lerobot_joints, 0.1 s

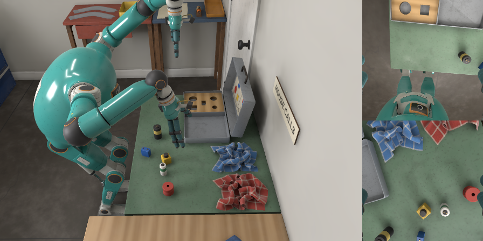R joints 113 111 -57 105 -76 91 -46, 488 -433 250, 37 2 -93, -29 -95 -13, 126, tips 0 -75 146, 12 74 147, -12 74 147. L joints 157 34 -77 57 -59 115 -24, 472 -25 375, 0 0 -100, 0 -100 0, 126, tips 0 75 145, 12 -74 147, -12 -74 147. Torso joints 354. Base. Camera 461 -1264 1014, 1 75 -66, 100 -4 -2
{"right_j1.pos": 112.8, "right_j2.pos": 111.1, "right_j3.pos": -56.9, "right_j4.pos": 104.7, "right_j5.pos": -75.7, "right_j6.pos": 90.7, "right_j7.pos": -46.0, "right_grip.pos": 100, "right_thumb_x.pos": 0.0, "right_thumb_y.pos": -74.9, "right_thumb_z.pos": 145.6, "right_index_x.pos": 11.5, "right_index_y.pos": 73.7, "right_index_z.pos": 146.7, "right_middle_x.pos": -11.5, "right_middle_y.pos": 73.7, "right_middle_z.pos": 146.7, "left_j1.pos": 156.8, "left_j2.pos": 33.5, "left_j3.pos": -77.2, "left_j4.pos": 56.8, "left_j5.pos": -58.5, "left_j6.pos": 114.7, "left_j7.pos": -24.4, "left_grip.pos": 100, "left_thumb_x.pos": 0.0, "left_thumb_y.pos": 75.1, "left_thumb_z.pos": 145.5, "left_index_x.pos": 11.5, "left_index_y.pos": -74.1, "left_index_z.pos": 146.5, "left_middle_x.pos": -11.5, "left_middle_y.pos": -74.1, "left_middle_z.pos": 146.5, "t1.pos": 354.2, "forward.pos": 0.0, "left.pos": 0.0, "turn_left.pos": 0.0}

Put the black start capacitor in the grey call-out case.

{"right_j1.pos": 112.3, "right_j2.pos": 109.2, "right_j3.pos": -56.4, "right_j4.pos": 105.3, "right_j5.pos": -78.3, "right_j6.pos": 89.9, "right_j7.pos": -52.9, "right_grip.pos": 100, "right_thumb_x.pos": 0.0, "right_thumb_y.pos": -74.9, "right_thumb_z.pos": 145.6, "right_index_x.pos": 11.5, "right_index_y.pos": 73.6, "right_index_z.pos": 146.8, "right_middle_x.pos": -11.5, "right_middle_y.pos": 73.6, "right_middle_z.pos": 146.8, "left_j1.pos": 156.8, "left_j2.pos": 33.5, "left_j3.pos": -77.2, "left_j4.pos": 56.7, "left_j5.pos": -58.5, "left_j6.pos": 114.7, "left_j7.pos": -24.4, "left_grip.pos": 100, "left_thumb_x.pos": 0.0, "left_thumb_y.pos": 75.1, "left_thumb_z.pos": 145.5, "left_index_x.pos": 11.5, "left_index_y.pos": -74.1, "left_index_z.pos": 146.5, "left_middle_x.pos": -11.5, "left_middle_y.pos": -74.1, "left_middle_z.pos": 146.5, "t1.pos": 354.2, "forward.pos": -0.2, "left.pos": -0.2, "turn_left.pos": 0.0}
